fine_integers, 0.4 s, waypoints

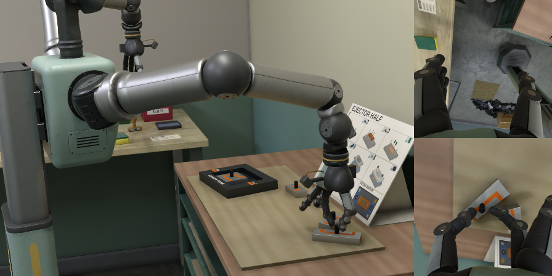R 559 -488 58, 0 0 -100, -11 99 -1, 21, tips 0 -21 145, 23 103 129, 0 18 147, -23 103 129. L 375 551 310, 0 0 -100, 0 -100 0, 126, tips 0 76 145, 23 -74 147, 0 -74 147, -23 -74 147. Base. Camera -217 -1640 616, 36 90 -24, 92 -38 -6
55869,-48768,5784,-1723,31337,-77,2138,0,-2084,14486,2303,10266,12918,0,1824,14687,-2303,10266,12918,37497,55071,30974,31399,13,-24,12610,0,7572,14487,2303,-7407,14654,0,-7407,14654,-2303,-7407,14654,0,0,0

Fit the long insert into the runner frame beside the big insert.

55891,-48771,5187,-1834,31385,-64,0,0,-1305,14486,2303,10213,12937,0,853,14693,-2303,10214,12937,37488,55119,30966,31401,14,-8,12610,0,7572,14487,2303,-7407,14654,0,-7407,14654,-2303,-7408,14654,-10,-38,-1
